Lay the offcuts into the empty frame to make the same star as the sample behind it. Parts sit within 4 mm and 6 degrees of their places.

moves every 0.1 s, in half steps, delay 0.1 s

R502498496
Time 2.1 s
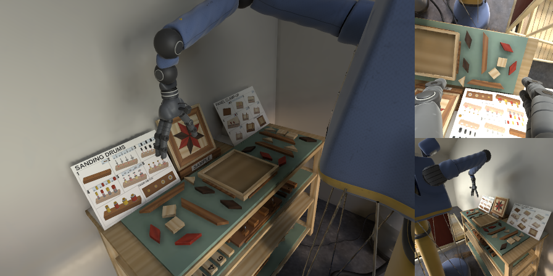C527 R462607454500600500438500422152t500408677i515590678m485590678e538485524

B500500506
B500500521
B500500538
R497500494 B500500547
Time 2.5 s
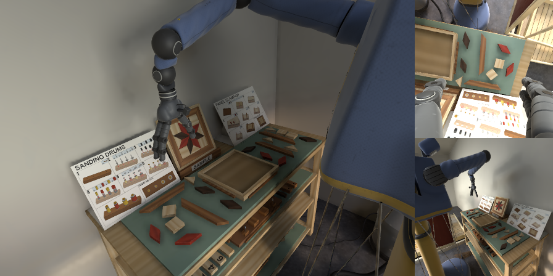C527 R460607448500600500441500419152t500408677i515590678m485590678e535485522

B500500545
B500500531
hold
hold
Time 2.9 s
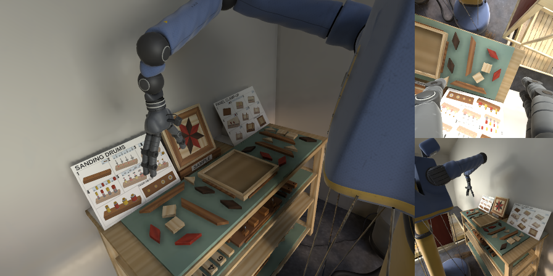C527 R455607429500600501450501413152t500408677i515590678m485590678e520485510

hold
hold
hold
hold
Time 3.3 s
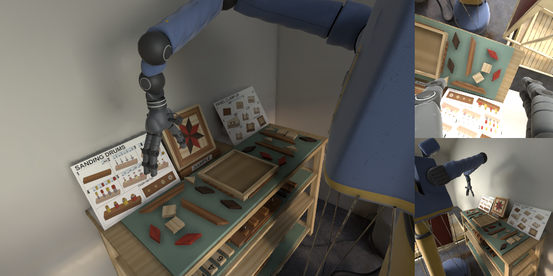C527 R455607430500600500450500413152t500408677i515590678m485590678e520485510

hold
hold
hold
hold
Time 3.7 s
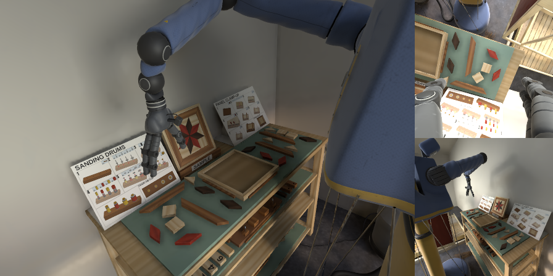C527 R455607429500600500450500413152t500408677i515590678m485590678e520485510

hold
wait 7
R502500496t500507500i500494500m500494500
R502504498t500512500i500488500m500488500
R504510498t500511500i500489500m500489500
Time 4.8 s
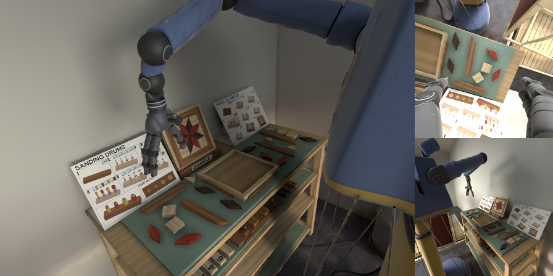C527 R455607429500600500450500413151t500413677i515586679m485586679e520485510

R504516500t500509499i500490499m500490499
R506520501500502500500t500507499i500489499m500489499
R508524501t500506500i500489500m500489500
R512530503t500506500i500488500m500488500
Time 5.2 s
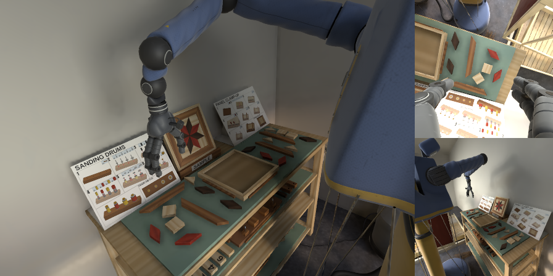C527 R456611430500600500449500414123t500425676i515570678m485570678e519487511

R512534503500502500500t500507500i500488500m500488500
R512538505t500508500i500488500m500488500
R515540507500502500500t500508500i500488500m500488500e497526510
R519544508500504500500t500509500i500488499m500488499e497526510
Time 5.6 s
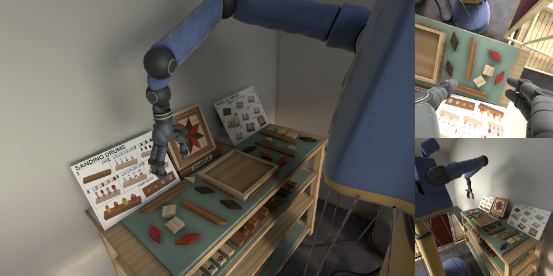C527 R458619431500600500448500414100t500434677i515556678m485556678e518492513

R519546508t500509500i500488494m500488494
R521548508500504502500t500509500i500488488m500488488
R523552512502504502500t500509500i500487484m500487484
R523552512502504500500t500510498i500489488m500489488
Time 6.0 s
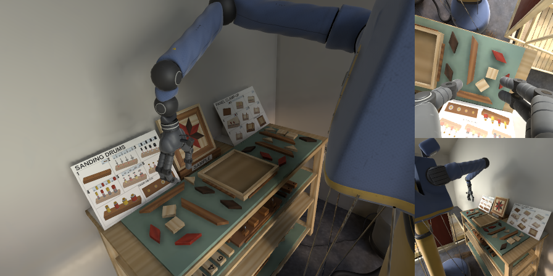C527 R462629434500600500446500416072t500445677i515539669m485539669e518498516

R523554512500504500500t500512491i500497494m500497494
R523554510500504500500t500512486i500498498m500498498e499538516
R523554512500504500500t500512485i500498500m500498500e499536512
R521554510500504500500t500510494i500498500m500498500e499538512
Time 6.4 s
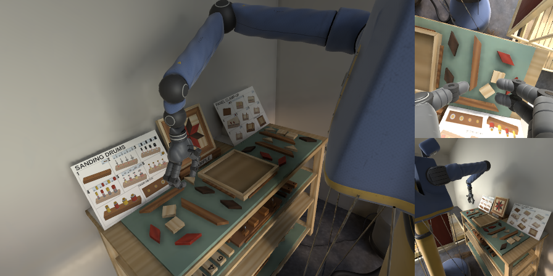C527 R467641437500600500444500417049t500461665i515532660m485532660e518506519

R519552508t500504503i500494499m500494499
R519552508500502500500t500497502i500499500m500499500
R519552506500504500500t500499496i500501500
R517550507t500501495
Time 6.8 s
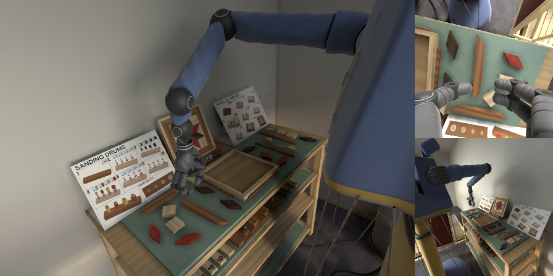C527 R471653440500600500442500419041t500465663i515528660m485528660e518514522

R515548507t500503496e498534504
R513544507500502502500t500499500i500500501
R512542503t500502500m500501500
R510538503500502500500
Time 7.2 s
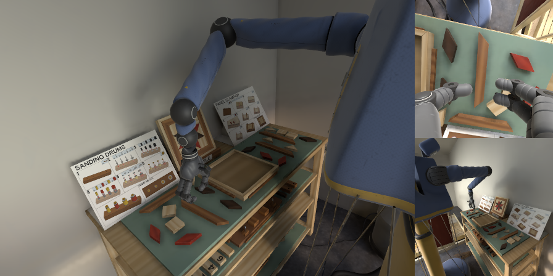C527 R473663441500600500440500420041t500466659i515530660m485529660e518521523

R508536503
R508532503502502500500i500500499
R506526501
R504520500e498514498
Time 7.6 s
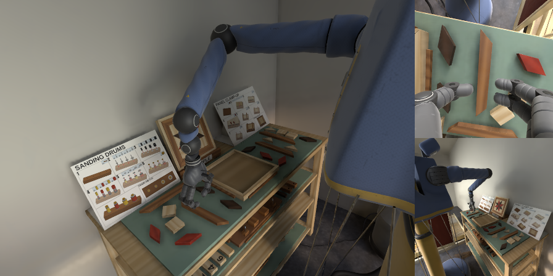C527 R475671443500600501439501420039t500468659i515530660m485530660e518527524

R504518500e500514502
R504512498e500510502
R504508498e500510500
Re500498502
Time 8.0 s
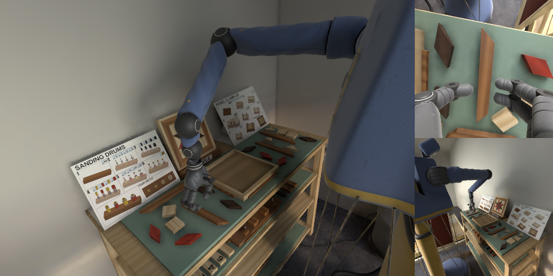C527 R476675443500600501439501421039t500468659i515530660m485530660e517530523

hold
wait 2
R500498498500502500500
R500502498
R498524496
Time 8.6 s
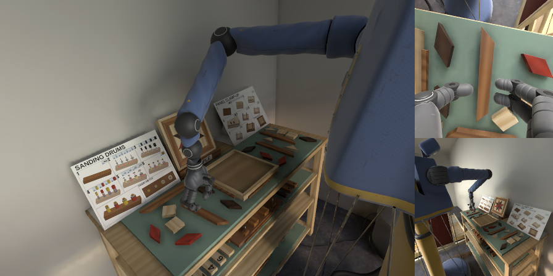C527 R476675443500600501439500421039t500468659i515530660m485530660e517530523

R496548496500500502500
R498554496
R500544498t500504499i500496500m500496500e495534488
R502526498t500511499i500489500m500489500
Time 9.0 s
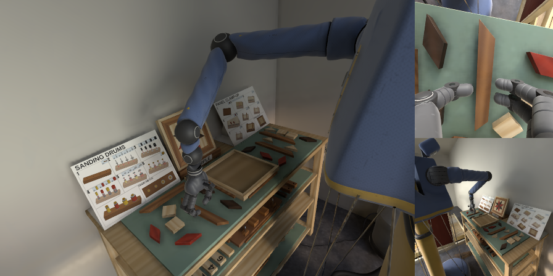C527 R475683443500600500439500421039t500469659i515530660m485530660e517536522

R502512498t500502499i500499500m500499500
R502502498t500500501i500498500m500498500
Rt500498500i500499500m500499500
Rt500501499i500496499m500496499
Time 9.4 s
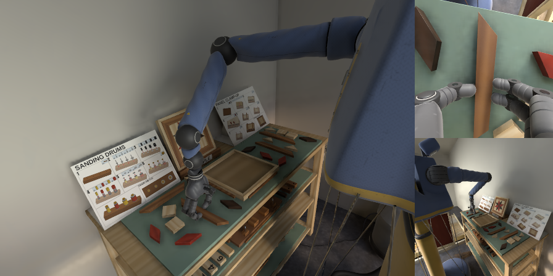C527 R475687443499600500439500421030t500473658i515525660m485525660e516539522

Rt500503498i500496499m500496499
Rt500502499
hold
R502496496t500502500
Ri500498500m500498500
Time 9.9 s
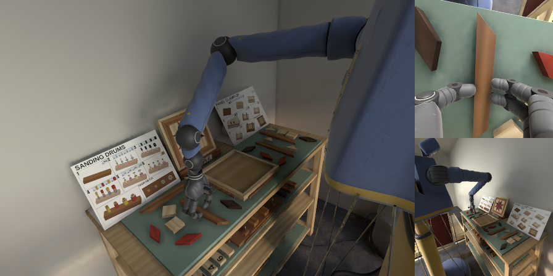C527 R475687443499600500439500421026t500473658i515522659m485522660e516539522

Rt500503499m500498500
R500498496t500504499i500497500m500497500
Rt500505498i500496499m500496499
hold
R502496498t500506497i500495498m500495498
R502494498t500507497
R502482498
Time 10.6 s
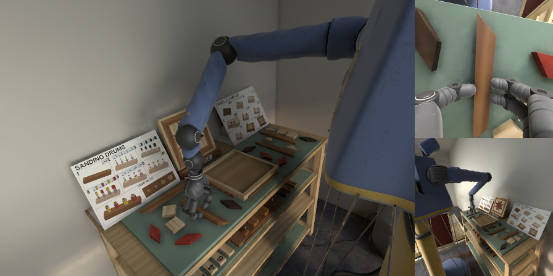C527 R475686442499600500439500421026t500473659i515522660m485522660e516538522

R502466498
R509446509t500508496i500494498m500494498
R527432528
R545436554500502500500e538446561
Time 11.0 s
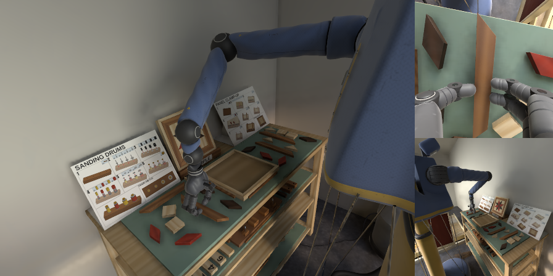C527 R476680443499600500439500421026t500474659i515522660m485522660e517534524

R565456578500504498500e551454576
R577476593500504498500e567472592
R582488601500504498500e575486596
R584498601500504498500e579490591
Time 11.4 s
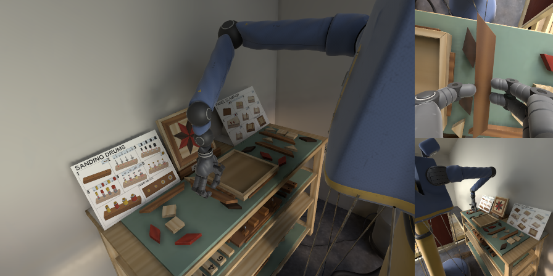C527 R488670459499600500437499422025t500474659i515522660m485522660e528524540

R581500599500504498500e582492587
R583498597502504498500e590494588
R581496599502504500500e596492584
R584498601500504498500e606488585
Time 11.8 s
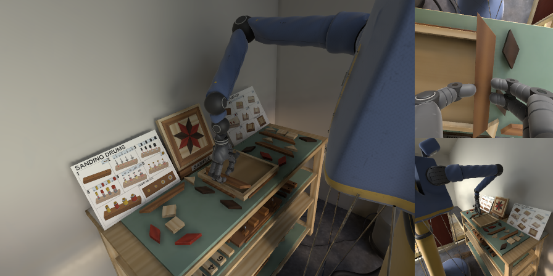C527 R505670480499600500435500424025t500474659i515522660m485522660e546522559

R581496599498506496500e614490582
R583498599e620492577
R583498599498504496500e623492569
R579496597498504496500
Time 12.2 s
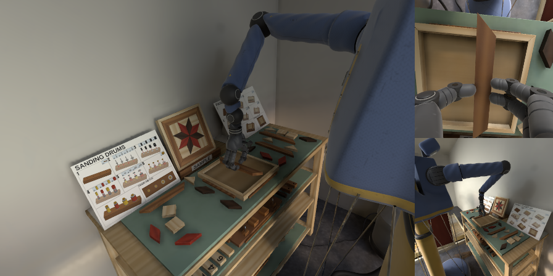C527 R522670502500600499433499426025t500474659i515522660m485522660e570520576

R575500592500504496500
R563504577500504498500e612516544
R547510558e602540537
R532516537e579554527
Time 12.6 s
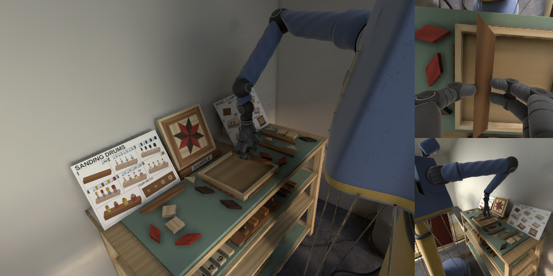C527 R538671522502600497430499428025t500474659i515522660m485522660e595520587

R518518518e543550514
R507516505e525540508
R500510498e512532505
R500506496e511524505
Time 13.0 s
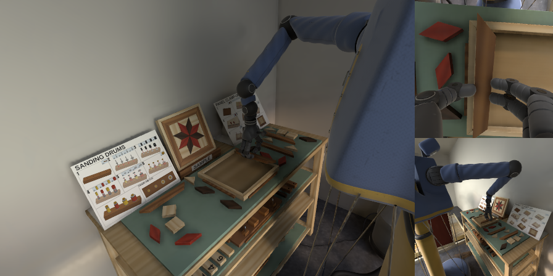C527 R542675527502600497430499428025t500474659i515522660m485522660e607529591

Re508512503
hold
hold
hold
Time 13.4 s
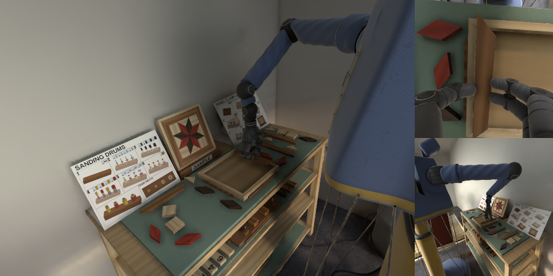C527 R542676527502600497430500428025t500474659i515522660m485522660e608532591

R500498500502502500500e510514503
R500502502e514520505
R502506500502500502500
R500508500e516526503
